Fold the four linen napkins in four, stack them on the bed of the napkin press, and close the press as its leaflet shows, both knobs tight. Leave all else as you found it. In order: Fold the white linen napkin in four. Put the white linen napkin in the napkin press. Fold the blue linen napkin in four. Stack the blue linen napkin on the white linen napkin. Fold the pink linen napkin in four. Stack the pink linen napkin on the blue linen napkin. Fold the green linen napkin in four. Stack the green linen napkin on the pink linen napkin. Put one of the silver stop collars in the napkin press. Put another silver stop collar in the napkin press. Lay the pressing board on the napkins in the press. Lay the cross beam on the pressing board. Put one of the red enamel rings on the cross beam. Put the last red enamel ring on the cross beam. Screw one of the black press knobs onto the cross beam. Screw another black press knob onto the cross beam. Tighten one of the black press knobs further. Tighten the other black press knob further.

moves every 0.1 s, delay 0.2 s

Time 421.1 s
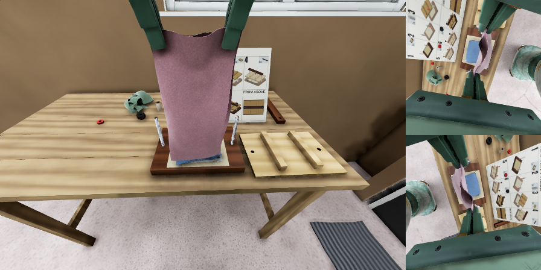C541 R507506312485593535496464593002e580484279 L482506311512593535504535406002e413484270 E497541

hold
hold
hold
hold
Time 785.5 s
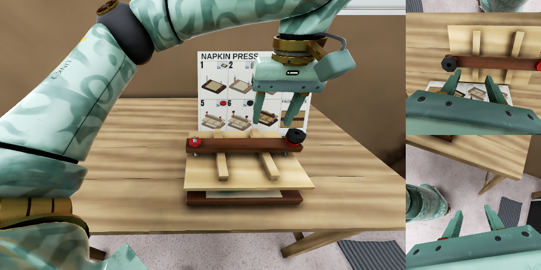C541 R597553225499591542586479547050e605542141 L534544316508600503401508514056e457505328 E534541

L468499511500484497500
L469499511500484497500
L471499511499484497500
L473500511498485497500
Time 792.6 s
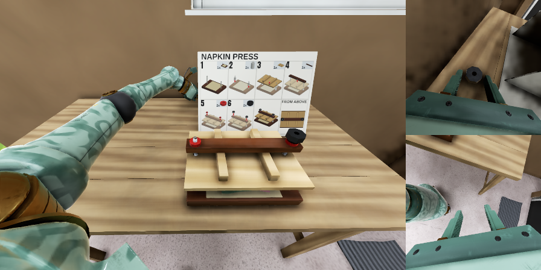C541 R597553225499591542586479547050e605542141 L505582416577560522527500404050e437547336 E534541

L504502501
L503501501
hold
hold
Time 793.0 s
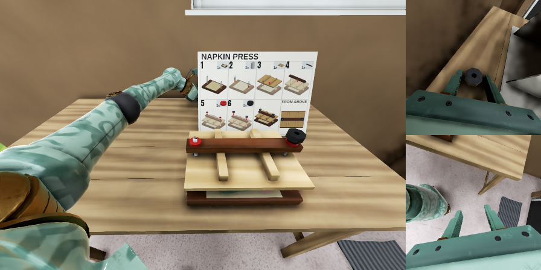C541 R597553225499591542586479547050e605542141 L506584417577560522527500404050e441548336 E534541

L501500499500501500497
L501501499
L501501500
L500501500
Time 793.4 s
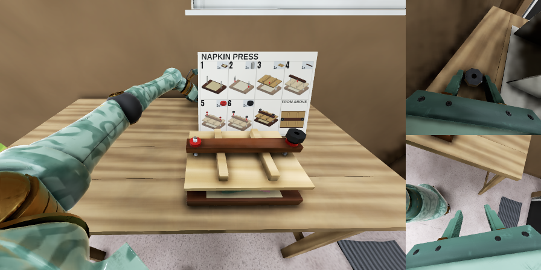C541 R597553225499591542586479547050e605542141 L507584416577560521526500403047e442548336 E534541

hold
hold
L500499499500500500497
hold
hold
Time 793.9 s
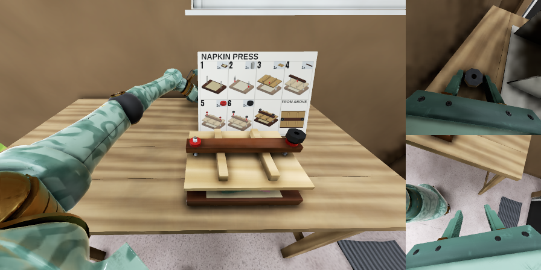C541 R597553225499591542586479547050e605542141 L507585417577560521526500403047e442548336 E534541

hold
L499500500500500500460
L499500500500500500460
L500500500500500500490
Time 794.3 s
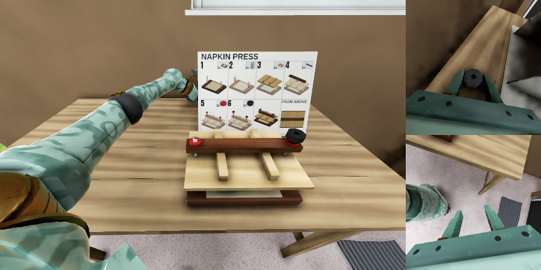C541 R597553225499591542586479547050e605542141 L507585417577560521526500403036e442548336 E534541

L500500500500500500490
L500500500500500500490
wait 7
L498498499
L496495498
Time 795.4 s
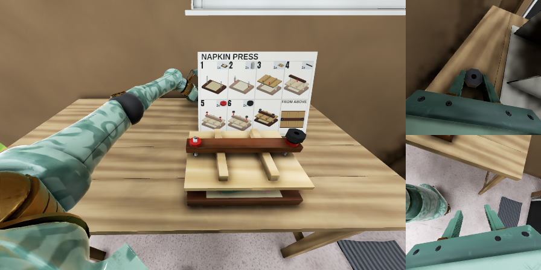C541 R597553225499591542586479547050e605542141 L507585417577560521526500403036e443548336 E534541

L492491497
L488487496
L484484495
L480482494500500500500
